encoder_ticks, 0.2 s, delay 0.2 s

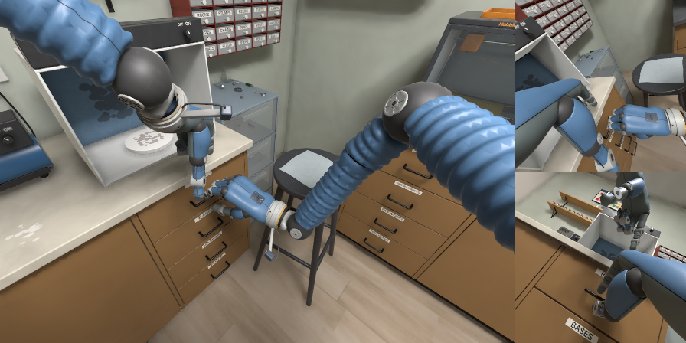R joints 95 3 23 94 -60 74 -11, 650 141 732, 42 73 -54, 27 47 84, 12, tips 26 47 198, 29 101 200, 11 70 120, -19 64 106. L joints 152 14 30 128 77 34 -73, 586 132 941, 0 0 -100, -100 0 0, 110, tips 27 18 196, 27 -166 197, 11 -70 120, -18 -65 107. Torso joints 151. Camera 105 -1 1324, 77 -2 -64, -2 -100 0
3124,2083,2306,3118,1362,2889,1925,12,26,47,198,29,101,200,11,70,120,-19,64,106,3781,2209,2391,3501,2927,2434,1213,110,27,18,196,27,-166,197,11,-70,120,-18,-65,107,151

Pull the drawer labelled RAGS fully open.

3121,2077,2308,3103,1364,2882,1933,12,26,48,198,28,102,200,11,71,120,-19,64,107,3781,2208,2391,3501,2927,2434,1213,110,27,17,196,26,-167,197,11,-70,120,-19,-65,107,151
